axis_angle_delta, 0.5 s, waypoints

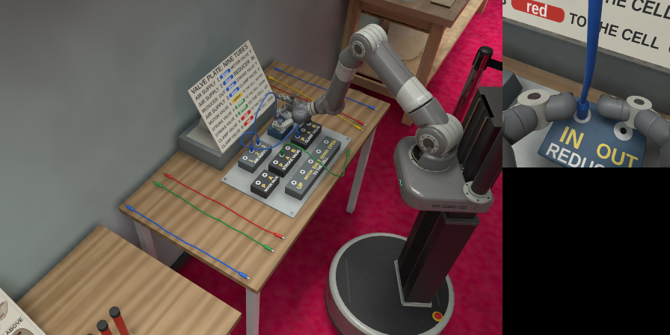R 603 -401 927, 84 -15 -51, -17 -98 0, 18, tips 0 -21 157, 30 124 158, 0 20 160, -30 121 160. Base. Camera 625 1178 2344, 3 -67 -74, -100 -6 0

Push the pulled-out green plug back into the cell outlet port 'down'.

position: 0.1 0.0 -0.1; rotation: 0.04 0.90 0.43 0.2; gripper: 1.6; thumb: 0.0 0.0 0.0; index: 0.0 0.1 -0.1; middle: 0.0 -0.2 0.0; ring: 0.0 0.3 -0.3
base: 0.1 0.0 0.0
